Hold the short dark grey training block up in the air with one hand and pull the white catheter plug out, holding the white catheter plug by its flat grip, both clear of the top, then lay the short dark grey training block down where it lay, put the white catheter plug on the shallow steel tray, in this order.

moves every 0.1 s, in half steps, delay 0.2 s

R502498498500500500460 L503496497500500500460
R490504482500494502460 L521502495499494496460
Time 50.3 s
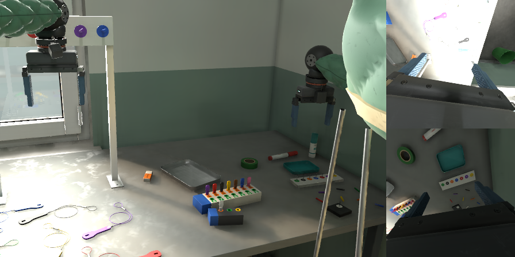C519 R599596553500600500598500521110e668569450 L416564479500600500402500479110e402503353

R467514456503486505460 L551512490498486492460
R453522439505480511462 L569518488495478489460
R450522434506472515500 L573518487494472485460
R449522432506466515500 L574518491494468481500
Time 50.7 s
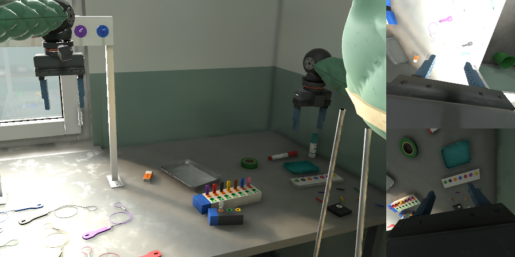C519 R593599545496600502595503530062e669573444 L425567478506600498405505470049e403506353

R450524434506466515500 L574520493492468481500
R452524435506468515500 L573520496492470481500
R450522434507466515500 L573520497491470479500
R450520434507466515500 L573520497489470480500
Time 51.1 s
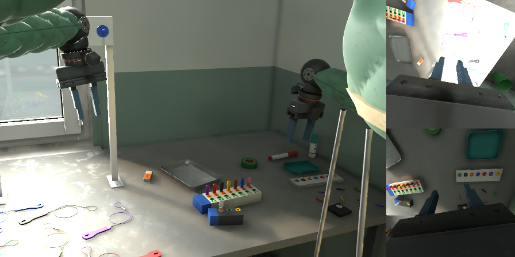C519 R581605530484599504584511554062e672578435 L441571477520598496416515447030e407514355

R451522431507466515500 L573520497487472480500
R452520433508468517500 L573520497487472480500
R451522431508468517500 L574520499487472480500
R449520432509466514500 L574520501485472481500
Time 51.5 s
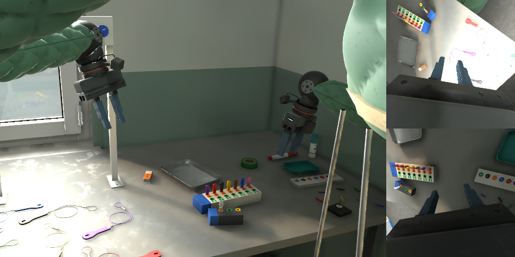C519 R570610516473596504566516574062e675581427 L457576477536593493433521429030e411523356

R451520431509466514500 L572520502485474481500
R451520431509466514500 L573522504485474479500
R451522431509468514500 L573522504485474479500
R452522433509468514500 L570522502483474479500
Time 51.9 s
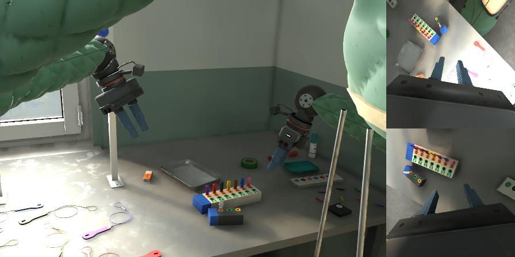C519 R559615501462592502543515589062e677583420 L473582478551585492453520414030e417533358

R452522433511468514500 L570522502482476477500
R455522437511468514500 L568522503482476477500
R458520444511468514500 L563518504482476477500
R464520453512466516500 L554514504482476477500
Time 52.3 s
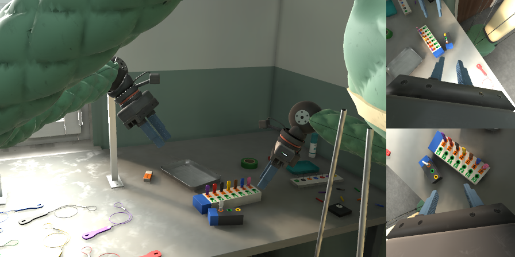C519 R548620487453588499518511598062e678584416 L488587478566575492473514405030e424543359

R471518464511468514500e497500503 L541512501481478478500
R478514474511472512500 L533508501483482479500
R484510483509478510500 L523504501488486484500
R494504493503488505500 L514502499491490490500
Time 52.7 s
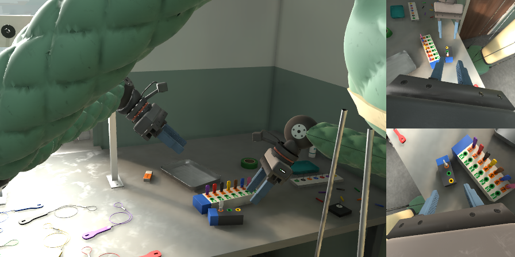C519 R540625478445583494494502600062e679584415 L497590479579561494490503401030e431550358

hold
R502496498500498502500
hold
R502498498500500500500
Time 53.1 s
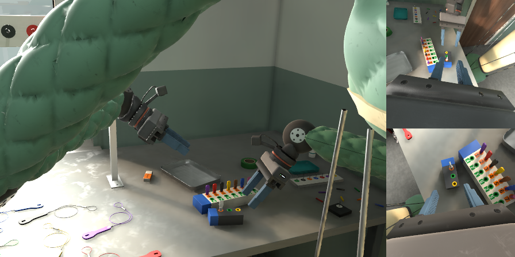C519 R539626478443582493488500599062e679584416 L499591479582557496495500400030e432552357

hold
L502496498
L503494497
hold
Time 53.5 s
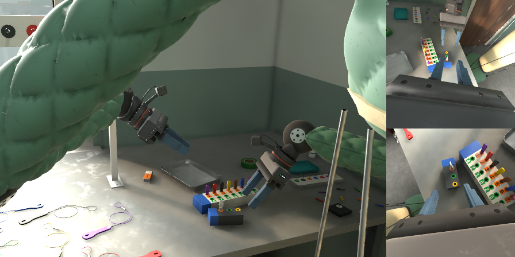C519 R539626477443582493488500599062e679584416 L498591479582557496495500400030e432552357

hold
R500498498
R482508500
R459522501
R451542499
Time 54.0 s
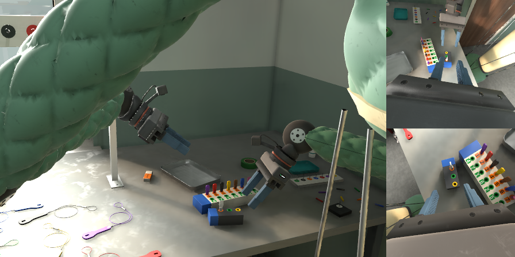C519 R539626478443582493488500599062e677584416 L499591479582557496495500400030e432552357

R454556494502500500500
R468548493
R481528496502500500460
R494510499500502500460
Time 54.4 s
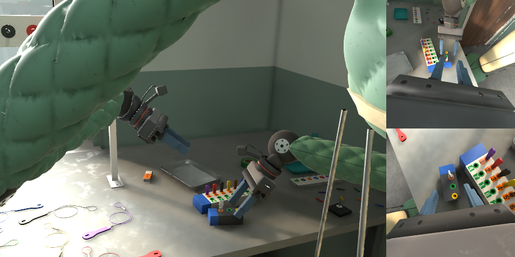C519 R528636477443582493487500599062e668586416 L499591479582557496495500400030e432552357

R498502498500502502460
R502498498500500502460
L502496500
hold
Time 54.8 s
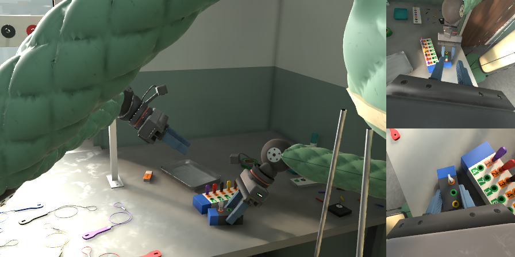C519 R526639477443582493488500599040e666586416 L499591479582557496495500400030e432552357

hold
hold
hold
R502480500 L514504497500500492500
R502456500 L526514498498500484500
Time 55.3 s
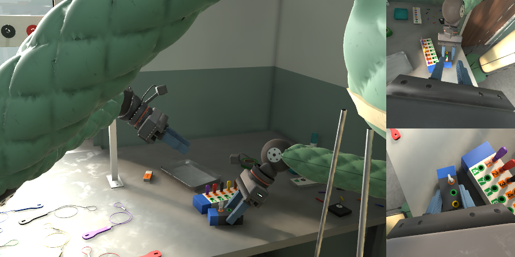C519 R526639477443582493488500599040e666586416 L499591479582557496495500400030e432552357

R500428500500506500500e495500503 L541524499499500476500
R502412498500512500500e493502497 L549530499500500471500
R502418498500516500500e492504492 L547528497500500471500
R502430498500520500500e487504489 L538522497498500472500
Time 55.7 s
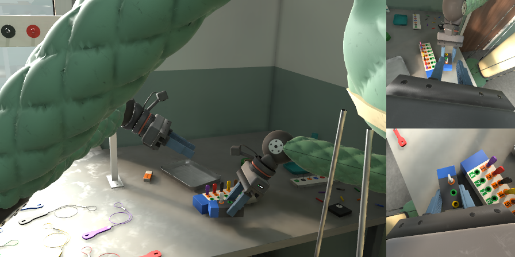C519 R526628477443582495491500600040e667586416 L505595480589545495495500400030e440559357

R500450498500516500500 L526516498499500478500
R502468500500510500500 L518510498499498486500
R502484500500506502500 L510502500
hold
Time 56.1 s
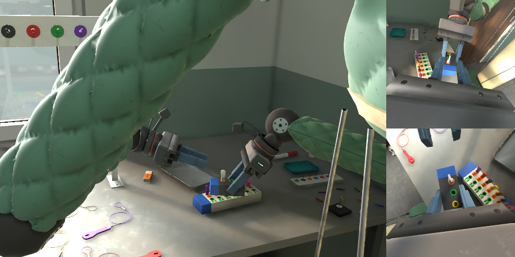C519 R526615477443582502503500600040e666587413 L512600479596527495495500400030e448566358

hold
hold
hold
hold
R503496497
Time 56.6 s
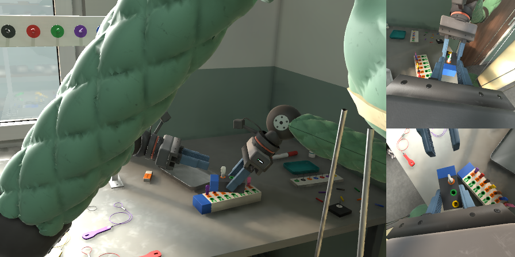C519 R526614477443582503505500600040e666587412 L512600480596526495495500400030e448566358

R503494497
hold
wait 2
L520502497502502500500
L538508495
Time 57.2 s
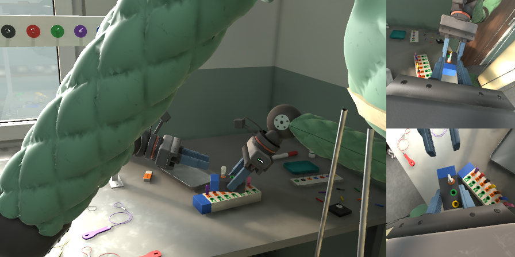C519 R526614477443582503505500600040e666587412 L512600479596526495495500400030e448566358

L551510497
L554510496
L538506495
L520502497
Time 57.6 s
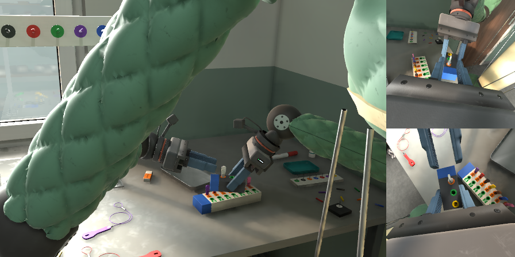C519 R526614477443582503505500600040e666587412 L520603479596526495494500400030e452569358

L508500498
hold
L504496499502500500470
L504496499
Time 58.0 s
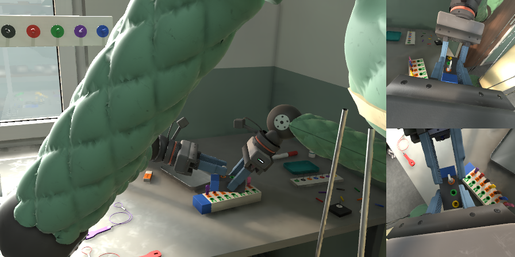C519 R526614477443582503505500600040e666587412 L524604479596526495494500400030e453569358

hold
hold
hold
hold
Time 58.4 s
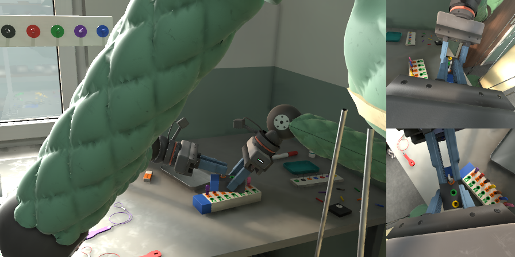C519 R526614477443582503505500600040e666587412 L524604479597526495494501400002e453570358

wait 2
L504492499
L504484499
L504478499500500500500
L503472497
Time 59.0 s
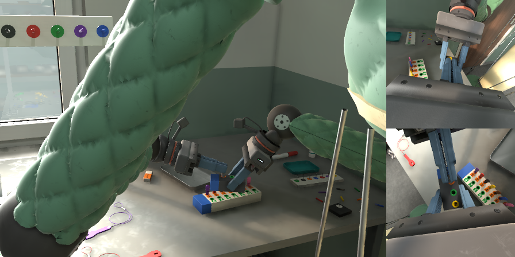C519 R526613477442581503505499600040e667587412 L524603479596526495494501400002e453569358

L502462498
L502462498
L502468500
R502496500500500500500 L502478500
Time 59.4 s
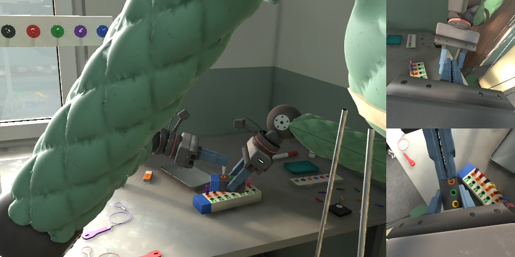C519 R526614477443582503505500600040e666587412 L524596479596526495494501400002e451568358

L502488498
R503496497
R503496497
hold
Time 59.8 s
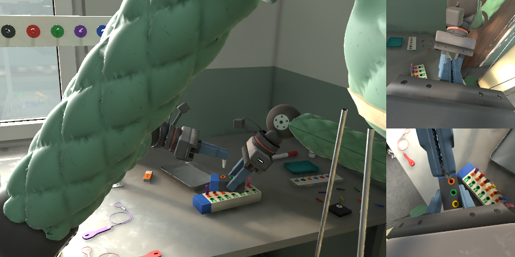C519 R526614477443582503505500600040e666587412 L524594479596526495494501400002e450567357

R502500500 L502498502500500502500
R502514500500496500500 L499496515500500510500
R502534500500492500500 L495496530501500520500
R502558502500490500500 L490498547502500528500
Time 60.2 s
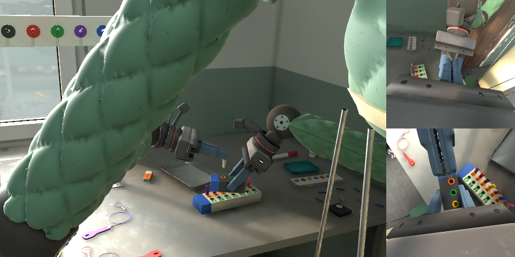C519 R526615477443582502504500600040e666587413 L524594480596529495494501400002e450567359

R502574502500488500500 L488500562502500534500
R502568500500486502500 L484502571502498536500
R502558498500486502500 L483504578503498538500
R503542497500488500500 L485510577503500538500
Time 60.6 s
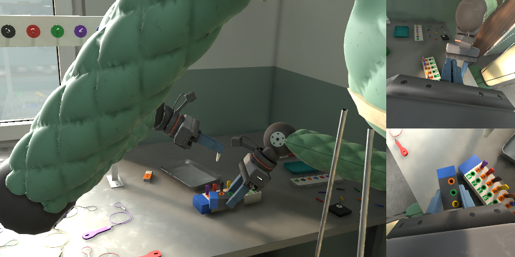C519 R526630477443582497495500600040e667586415 L521594494586550495494500400002e446562373

R503530495500490500500 L483512578503500538500
R503516497 L481516578503500538500
R502506498500498500522 L481520576503500538500
R502502498500500500500 L480526574503498538500
